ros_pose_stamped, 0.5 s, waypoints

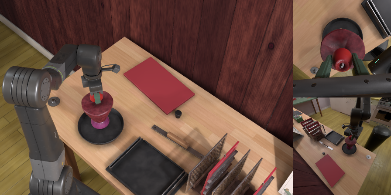R 425 95 227, 1 0 -100, -67 -74 -1, 45. Base. Camera -244 -587 1420, 51 34 -79, 56 -83 0
pose: {position: {x: 0.4252, y: 0.0949, z: 0.2269}, orientation: {x: -0.932, y: 0.361, z: -0.003, w: 0.003}}
gripper: {position: 0.0448}
base: {forward: 0.0000, left: 0.0000, turn_left: 0.000}

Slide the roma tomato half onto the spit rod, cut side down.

pose: {position: {x: 0.4249, y: 0.0950, z: 0.1999}, orientation: {x: -0.932, y: 0.362, z: -0.002, w: 0.002}}
gripper: {position: 0.0434}
